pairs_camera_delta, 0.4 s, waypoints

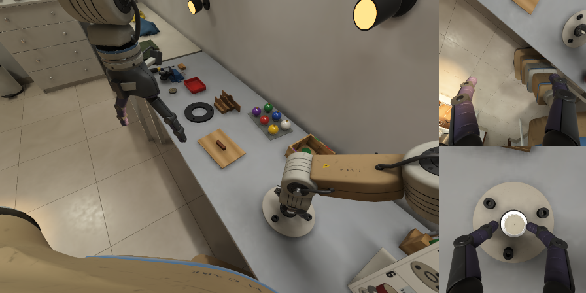R 247 204 645, 28 40 87, 64 60 -48, 50, tips 0 -34 146, 0 32 146. L -151 -40 408, 0 64 77, 94 26 -21, 126, tips 0 75 146, 0 -74 147. Base. Camera 1464, 0 -63 -77

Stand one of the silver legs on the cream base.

R: position x=+1 y=-5 z=-7 rotation rx=+0.1 ry=+0.0 rz=+0.1 grip=+1 thumb thumb_x=+0 thumb_y=+0 thumb_z=+0 index index_x=+0 index_y=+1 index_z=+0 | L: position x=+0 y=+0 z=+0
